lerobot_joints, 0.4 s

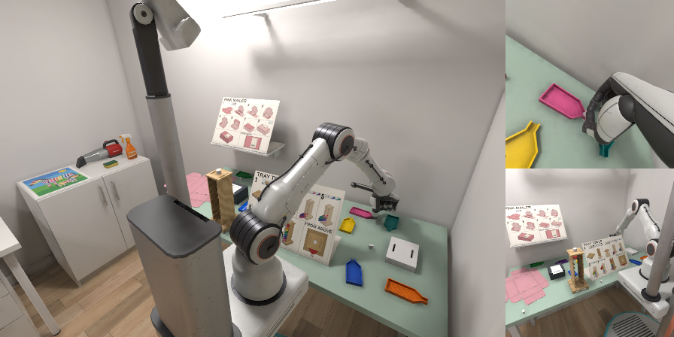R joints 15 48 84 37 17 -58, 791 -137 817, 1 -1 -100, 100 3 1, 0, tips 24 57 152, 27 72 153, 10 63 91, -14 60 81, -31 58 74. Torso joints 528. Base. Camera -324 -359 1561, 66 62 -42, 66 -75 -5
{"j1.pos": 15.0, "j2.pos": 48.1, "j3.pos": 84.4, "j4.pos": 36.9, "j5.pos": 17.1, "j6.pos": -58.3, "grip.pos": 0, "thumb_x.pos": 24.5, "thumb_y.pos": 57.2, "thumb_z.pos": 151.9, "index_x.pos": 27.4, "index_y.pos": 71.8, "index_z.pos": 153.0, "middle_x.pos": 9.6, "middle_y.pos": 62.9, "middle_z.pos": 91.1, "ring_x.pos": -14.1, "ring_y.pos": 59.9, "ring_z.pos": 81.2, "little_x.pos": -31.2, "little_y.pos": 58.5, "little_z.pos": 73.6, "t1.pos": 527.5, "forward.pos": 0.0, "left.pos": 0.0, "turn_left.pos": 0.0}

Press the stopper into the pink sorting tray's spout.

{"j1.pos": 15.0, "j2.pos": 47.2, "j3.pos": 84.9, "j4.pos": 33.6, "j5.pos": 17.9, "j6.pos": -55.7, "grip.pos": 0, "thumb_x.pos": 27.5, "thumb_y.pos": 78.3, "thumb_z.pos": 142.0, "index_x.pos": 30.3, "index_y.pos": 53.8, "index_z.pos": 143.1, "middle_x.pos": 9.6, "middle_y.pos": 64.4, "middle_z.pos": 89.2, "ring_x.pos": -14.1, "ring_y.pos": 60.6, "ring_z.pos": 79.2, "little_x.pos": -31.4, "little_y.pos": 59.8, "little_z.pos": 72.5, "t1.pos": 526.4, "forward.pos": 0.0, "left.pos": -0.1, "turn_left.pos": 0.0}
